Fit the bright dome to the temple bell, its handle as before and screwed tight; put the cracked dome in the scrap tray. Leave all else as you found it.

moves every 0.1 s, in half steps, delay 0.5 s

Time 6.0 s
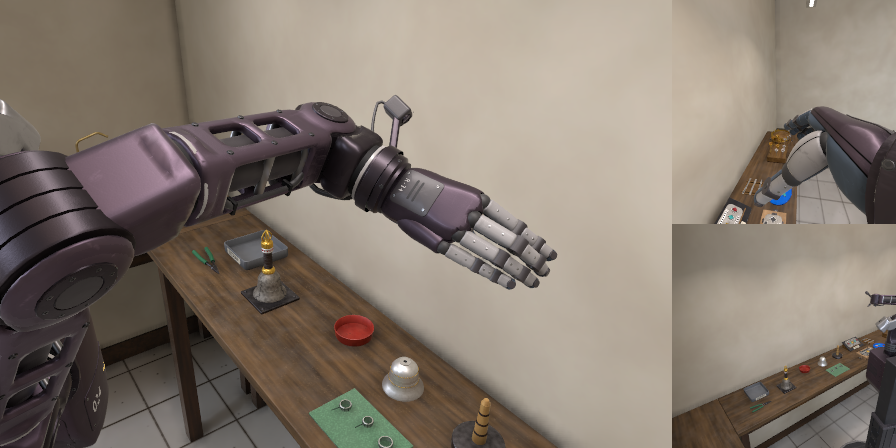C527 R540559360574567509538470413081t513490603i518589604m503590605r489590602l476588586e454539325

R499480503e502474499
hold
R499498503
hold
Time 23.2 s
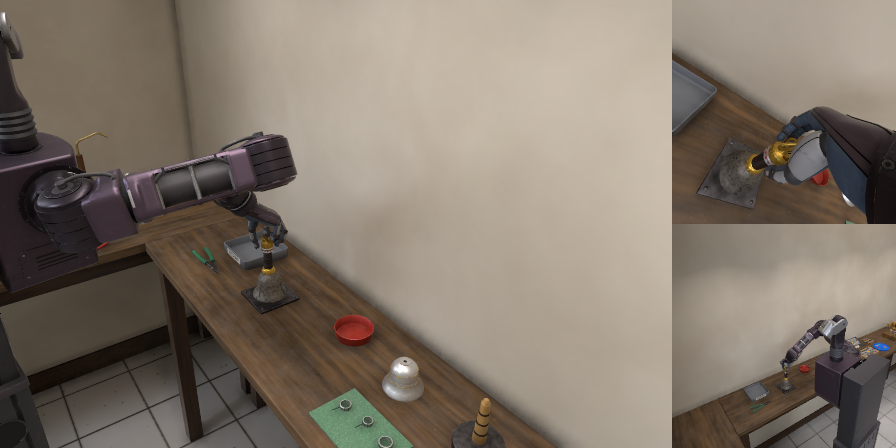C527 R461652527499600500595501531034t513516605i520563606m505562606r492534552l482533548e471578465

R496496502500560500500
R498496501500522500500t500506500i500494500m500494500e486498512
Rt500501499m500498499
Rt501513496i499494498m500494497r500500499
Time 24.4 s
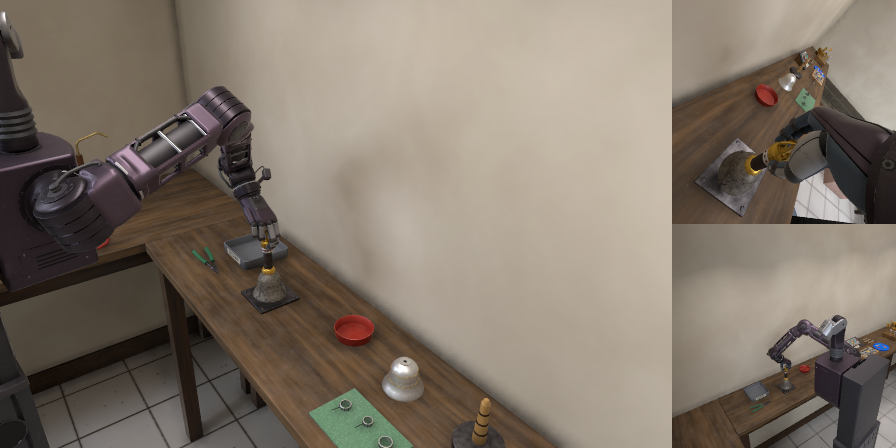C527 R461652527500600500564500423021t513522604i520556605m505557605r492534553l482533548e448566493

R498498501500392500500t501528489i498486495m500486494r500501498l500501498e567516415
R498500501500392500500e571532400
R496500500500388500500e573554383
R499498498501390502500r499501499l500501499e563566379
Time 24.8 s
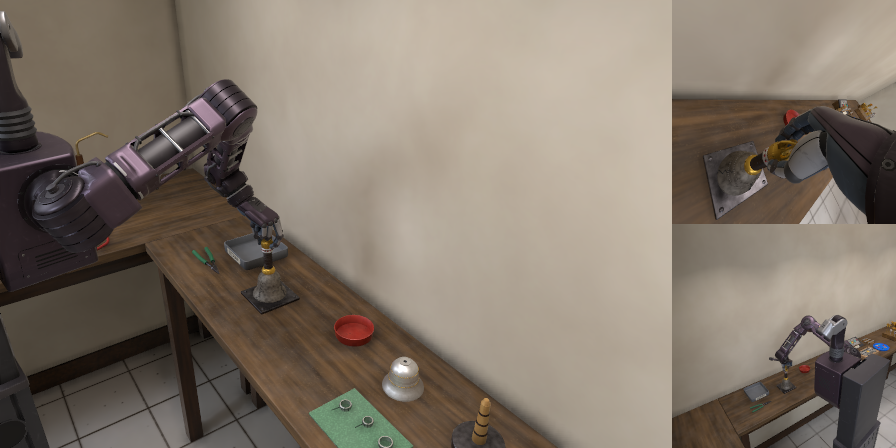C527 R461652527500600500598500478022t514522604i520556605m505557605r492533550l482534546e452562487

R501500497500394500500e542556396
R499500498500398500500
R496500500501404502500t502524491i499489497m500488496r500501499
R499498503503436501500t501511497i499495499m500495498r500501500
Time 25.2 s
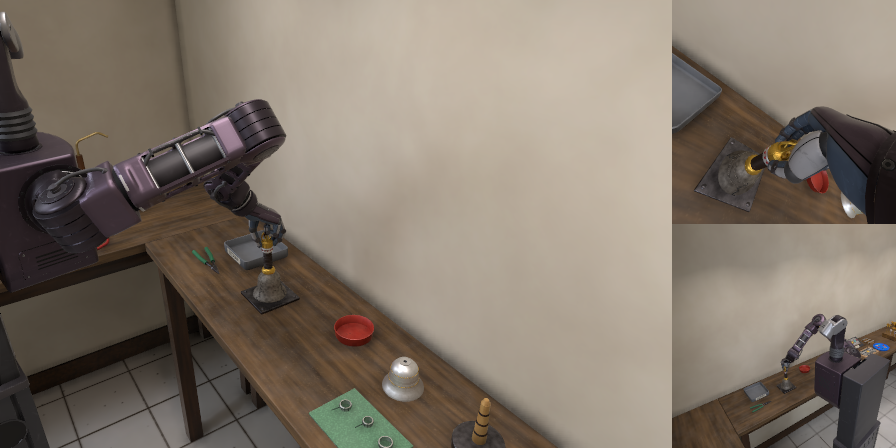C527 R461652527500600499583500556021t513522604i520556605m505556605r492534548l482534544e466566469

Rt500499500i500501500m500501500r500500501e496488502
R498502501498526501500t500497500i500503500m500503500r500499501e514548479
R499502498498572501500t500496500i500504500m500504500r500499500
R504498498502600499500t500496500i500504500m500504500
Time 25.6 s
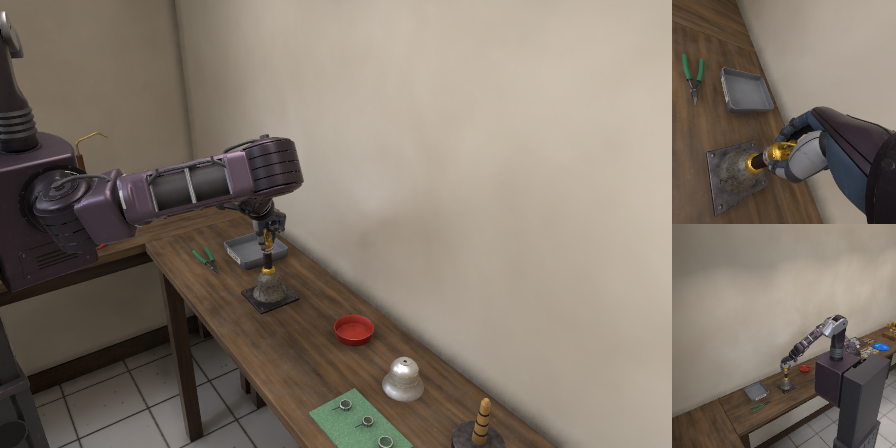C527 R460652526500600499518501598021t513522604i520556605m505556605r491535547l482535543e475575449

R499496503501608497500t500497500i500502500
R496498504499610498500t500498500m500501500l500500501e483498578
R495500503500612500500r500500502l500498502e464460603
R498498501501612497500i500501500r500499505l501497503e445436614
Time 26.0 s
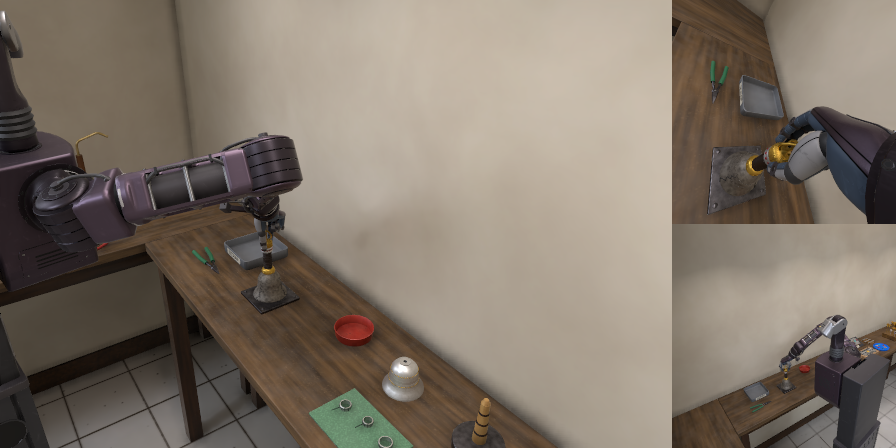C527 R460652527500600499514501599027t513520604i520558605m505559605r492535548l482535543e475574448

R500498500498612496500r500500504l500499503e431434613
R499498498499612498500r500500502l500500502e420442605
R499498498499612498500r500500502l500500502e417454593
R500496500499612498500e425474578
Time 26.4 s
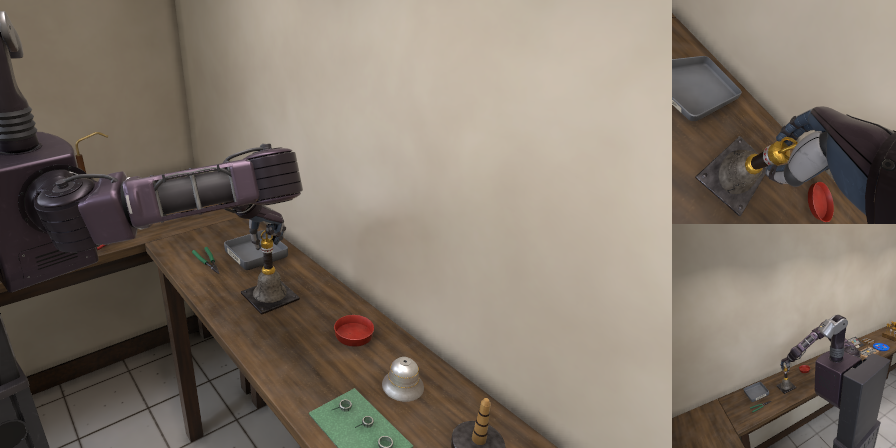C527 R461652527499600500581501559033t512516604i520561605m505562605r492535548l482535543e474581456

R499496503499610498500t500501500i500499500m500499500r500500503l501500503e439498562
R496496502500584500500t500510500i500496500m500495500e458504541
R496496502500538500500r500500502
R499496498500512500500t500504500i500496500m500495500l500500501
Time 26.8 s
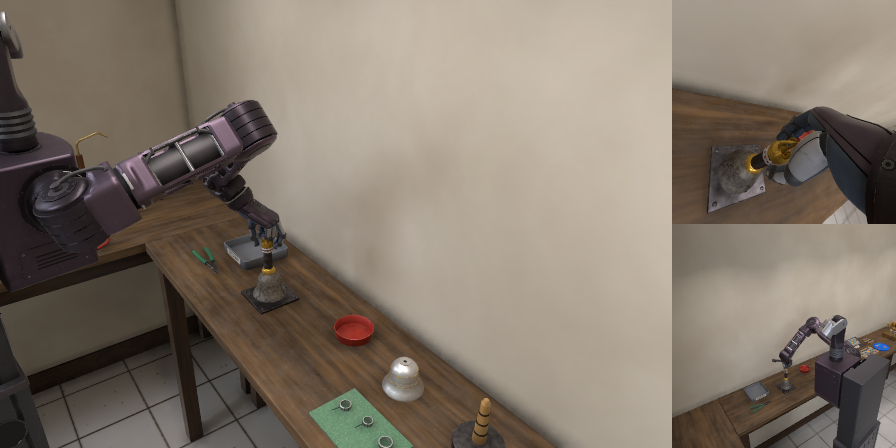C527 R461652527499600501598501481033t512516604i520562605m505562605r492534552l482533547e461569479

R499498498500504500500i500499500m500499500
R497500499500502500500t502512497i499495499m500494498r500500499l500500499
R497500499500502500500t503524491i499490497m499490495r500500497l500500498
R497498499500474500500t504530488i498487496m499487494l501500498
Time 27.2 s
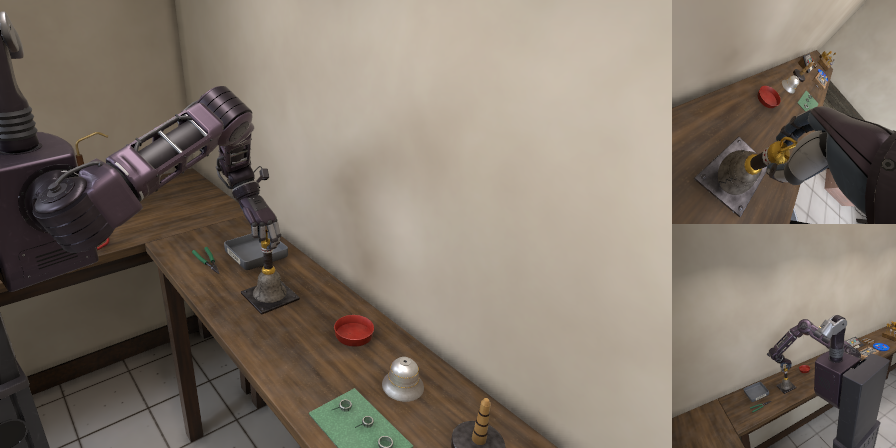C527 R461652527500600500564500423026t512521604i520560605m505559605r492534555l482533550e448566492

R500498500499428498500t504528489i498486496r500500498l501500498e508474480
R499498498499398498500t503527489i498485496m500486495r500500498l501500498
R496498497500390500500r500500498l500500498e541480448
R497498499500390500500t501527489i498485495m500487495r500500498l500500498e565504429
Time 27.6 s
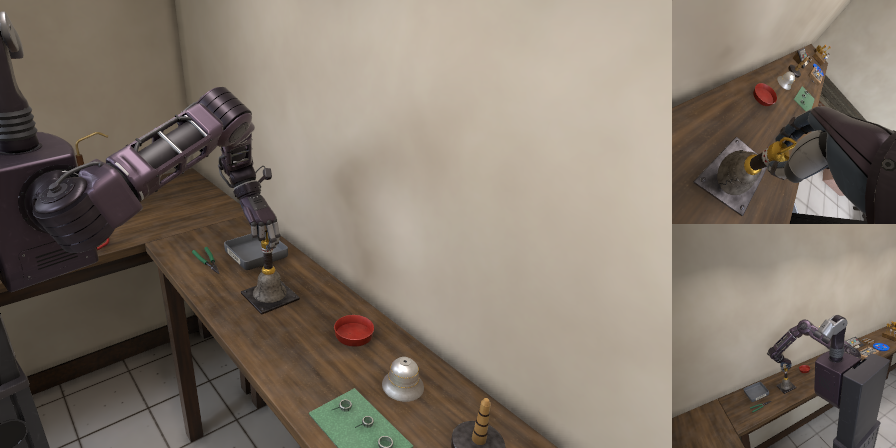C527 R461652527500600500561500421023t512522604i520558605m505557605r492534555l482533550e448567493

R500498500500390500500e568512421
R498500501501390502500t500527488r500500498l500500498e573528405
R496500502501388502500e580552386
R498500501500388500500e573566377
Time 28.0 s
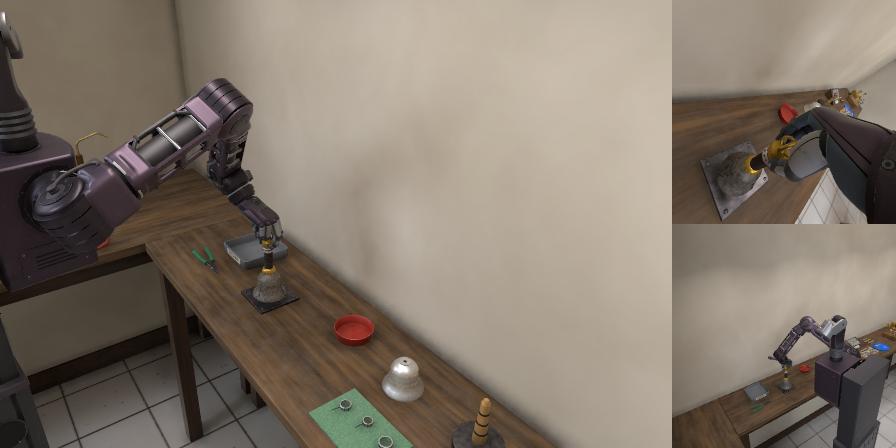C527 R461652527500600500594499466021t515524604i520558605m504556605r492534552l483533547e449562489

R502500499502390499500t500527489r500501498l500501499e552564385
R499500498500396500500e530542409
R497500499500402500500
R498500501501416502500t499520493i499490497m501491496e496472488
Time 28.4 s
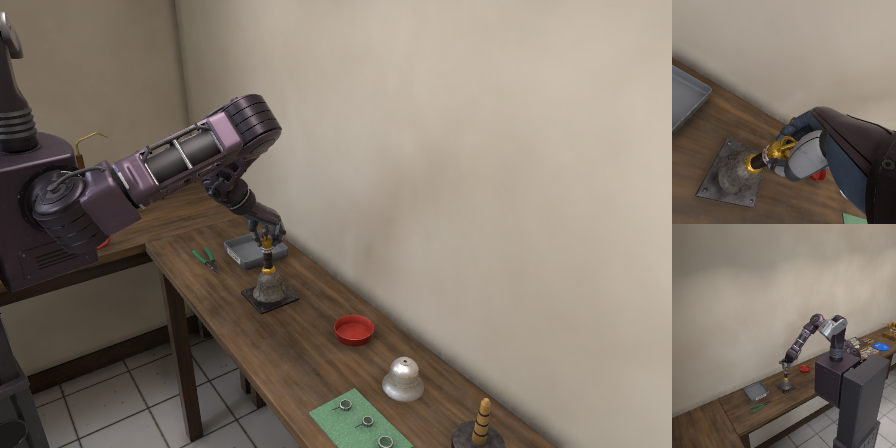C527 R460652527499600500589501546021t514524604i520558605m504556605r492534550l482533545e464565472

R500498504502450499500t500506498i500497499m500497499
R499500503502490499500t501499500i500501500m500501500r500500501e503510496
R496500500498538501500t501497500i500503500m499503500e513554478
R499500498498576501500t500495500i500505500m500505500l500500501
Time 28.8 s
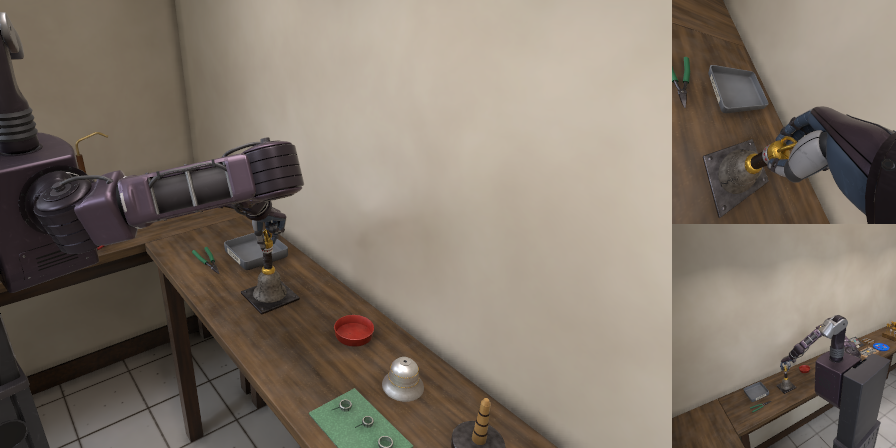C527 R461652526500600499528501596021t514524604i520558605m504556605r492535548l482534543e475576450

R502498499501596497500t500494500i500506500m501505500r500499502
R499498503503606496500t499496500i500501500m502504500r500498503l500499504e495522549
R496498504502612499500m501501500r500499505e481496583
R496498504500610500500e466460602
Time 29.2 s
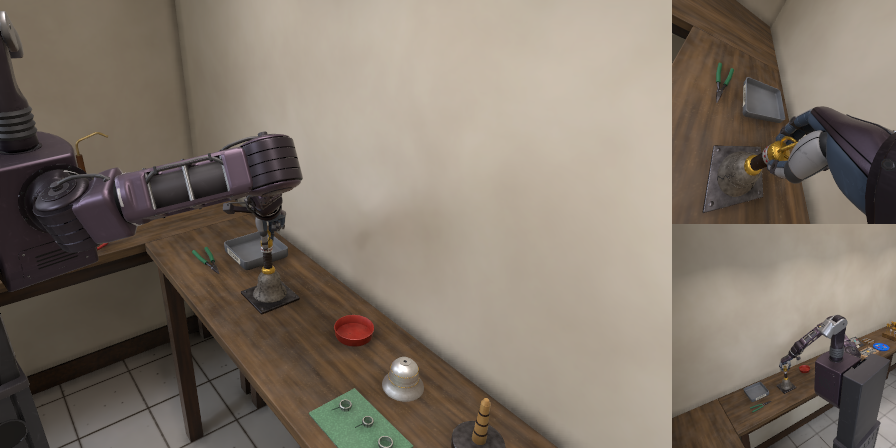C527 R461652527500600500503500600024t514522604i520559605m504557605r492535548l482534543e475573448

R498498501499610498500r500501503l500500501e447438614
R500498500498612496500r500501502l501500503e433434612
R500496500498614496500e423442605
R498496501499612498500l500500501e422456590
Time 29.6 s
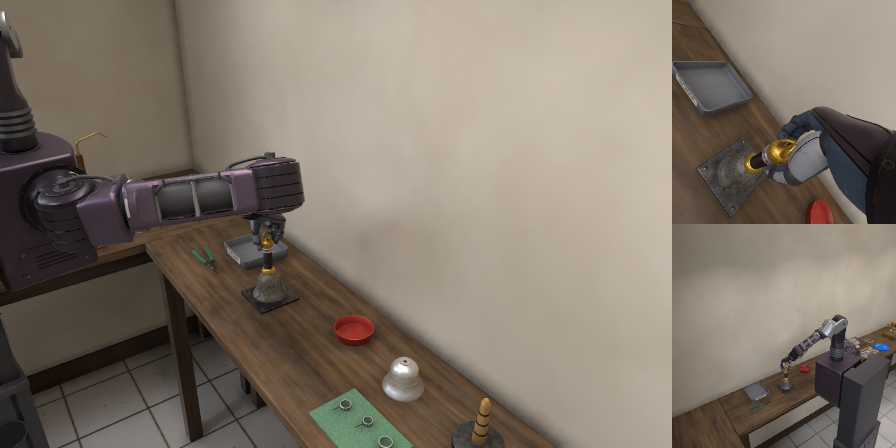C527 R461652527499600500568501573035t513516604i520563605m505563605r492533551l482533546e476583451

R497496499499610498500e427472577
R497496499499608498500t500502500i500499500m500498500e432486565
R498496501500578500500t500506500i500495500m500494500e453494544
R496498502500534500500t500509499i500496500m500496499r500500499
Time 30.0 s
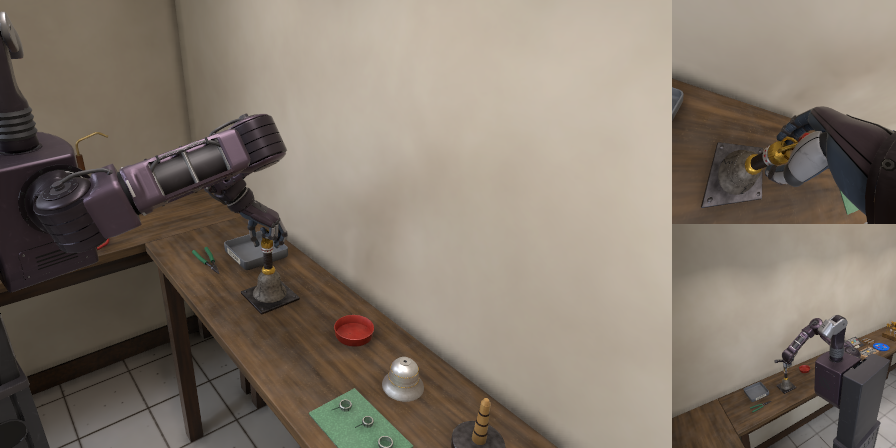C527 R461652527499600500600501499034t513516604i520562605m505563605r492534555l482533549e466573474

Rt500504500i500496500m500495500r499500500l500500501
Rt500498500i500496500m501500500
R497498499500500500500t500501500i500499500r500500501
Rt501514497i499496499m500495498r500500499l501500499
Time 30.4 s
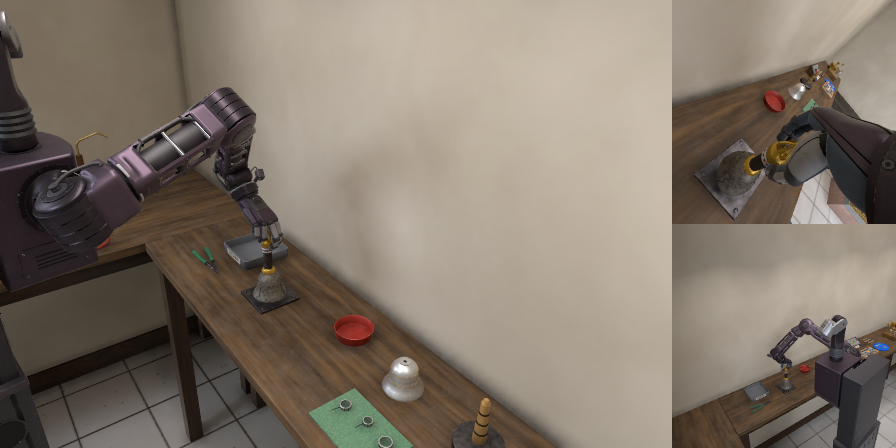C527 R461652527500600500569500428032t513517604i520562605m505561605r492534555l482533550e450566491

R497500499500498500500t501521494i499493498m499491497r500500497l501500498
R497500499500466500500t500513497i499495499m499494498
R499498498500424500500t501514496i499493498m500493498l501500498e513474476
R499498498500398500500t501517494i499491497m500492497r500500498l501500498e525470461
R499500498500390500500t501520493i499490497m500491497r500500498e543484447
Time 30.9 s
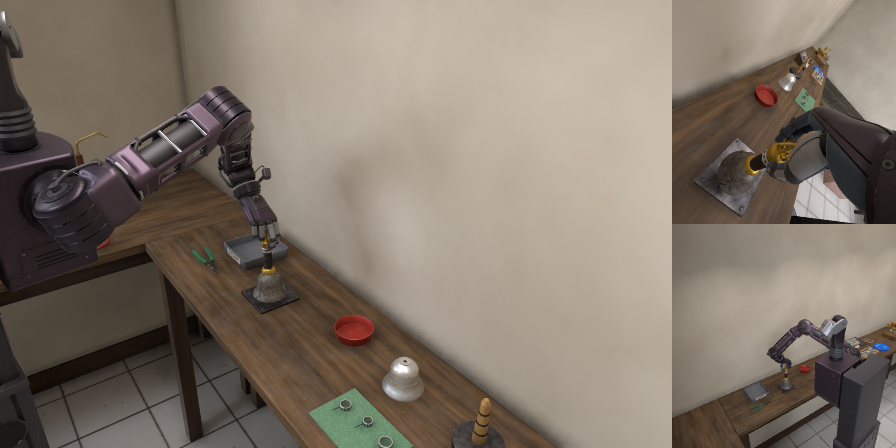C527 R461652527500600500563500422026t513520604i520557605m506559605r491534555l482533550e448566493

R497500499500390500500t501523492i498489497m500489496r500500498l500500498e565508429
R498500501500390500500t501525490i498487496m500488495r500500498l500500498e569516419
R500500500500390500500r500500498e570526407
R497500499500390500500r500501498l500500498e574546389
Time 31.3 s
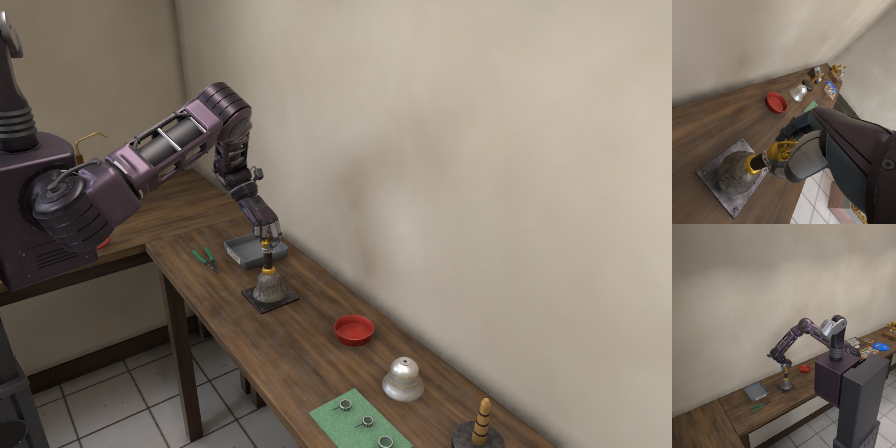C527 R461652527500600500581500442022t513523604i520557605m505558605r492534553l482533548e449563491

R497500499501390502500r500501498e569566378
R500500500501392502500e552566385
R502500499500396500500e528536417
R499502498500402500500
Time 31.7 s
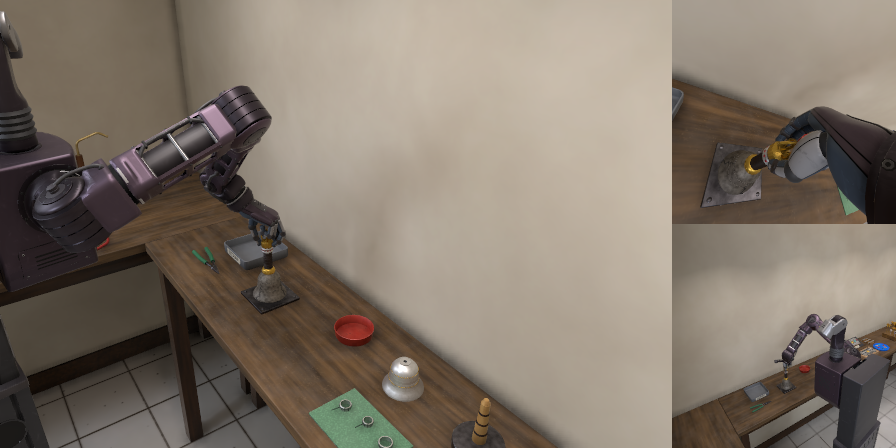C527 R461652527500600500598500520021t514523604i520557605m505557605r492534550l482533546e460563477

R498500501503422501500t501516495i499492498m500493498l500501500
R500498504502456499500t500503500i500499500m500499500l500501500
R499500503500500500500t500498500i500502500m500502500l500499500e504510494
R496502500498550501500t500497500i500504500m500504500l500499500e519566475
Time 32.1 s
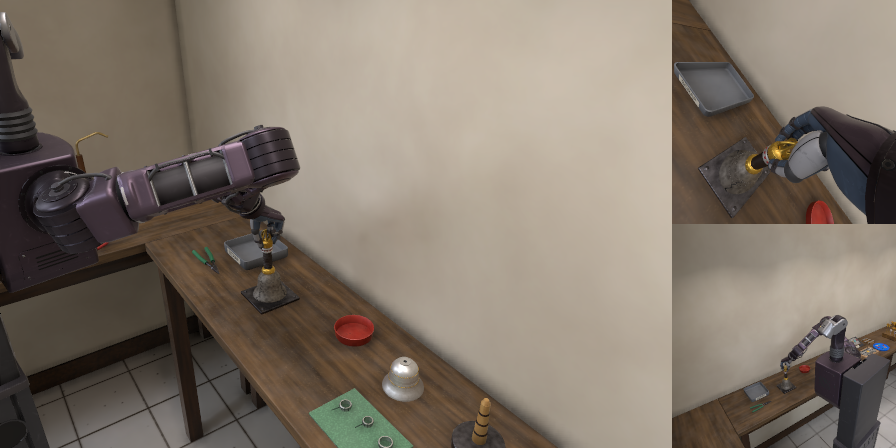C527 R460652527500600499552501586021t513524604i520557605m505557605r492534548l482533544e474574453

R499502498500588500500t500497500i500504500m500504500
R503498501503606496500t500498500i500502500
R497496504501608497500t500497500m500500499r500500501e489512563
R496498504500610500500m500499500r500499502l501500501e471474595
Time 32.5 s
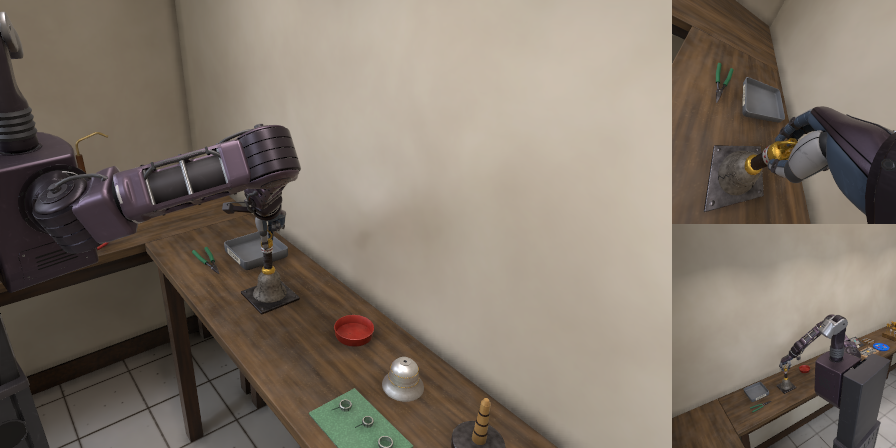C527 R461652527500600500499500600022t513523604i520557605m505558605r492534548l482534544e473570450

R497498504500610500500t500498500m500500501r500499505l500501503e454446610
R498498501499610498500i500501500r500500504l500500504e436434614
R499498498498612496500t500499500r500500502e425436609
R499496498498612496500r500500502e418448599
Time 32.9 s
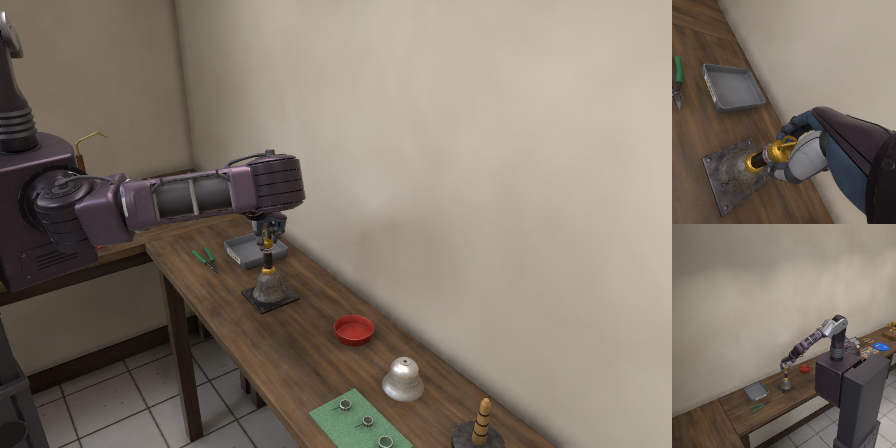C527 R461652526500600499551501586030t513519604i520561605m505562605r492534548l482533544e476582450

R500496500499610498500l501500501e421466584
R498496501499610498500r500500502l501500501e433486567
R498496501499602498500t500504500i500494500m501494499r500500502l500500502e446502554
R499496503499562498500i500490500l500500502
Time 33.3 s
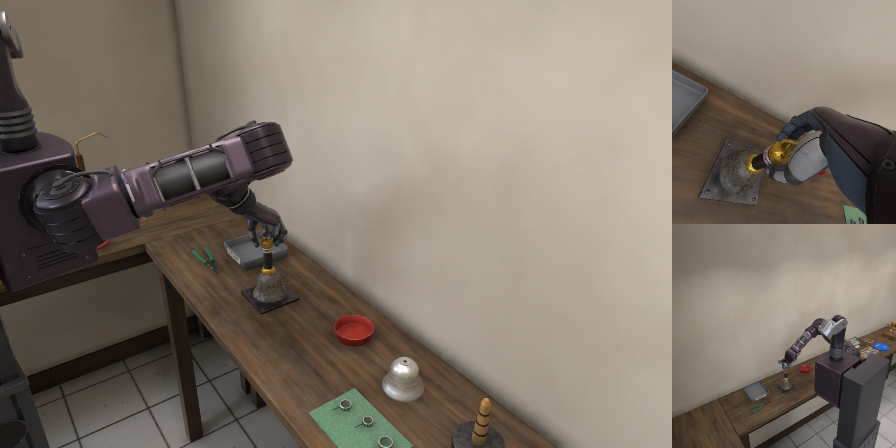C527 R461652527498600500598502522032t513517604i520561605m505562605r492534552l482533546e467573471

R498498501500522500500t500504500i500496500m500495500
R496498497500506500500t500499500m499500500e495498503
Rt501511498i499496499m499496499r500500499l500500499e493496504
R496500502500502500500t502522493i498490497m500490496r500500497l500500498
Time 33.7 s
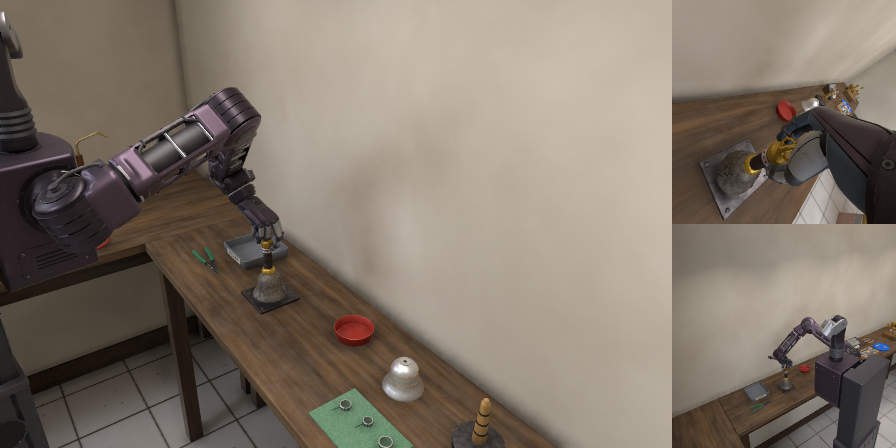C527 R461652527500600500582500443033t513517604i520562605m505562606r492534554l482533548e451566489

R498500501500492500500t503528489i498486495m500487494l501500498
R499498498500452500500t502526490m500487494r500500497l501500498e512484483
R499498498500410500500t502526490i498485495m499486494l501500498
R497498499500392500500r500500498l500500498e529470459
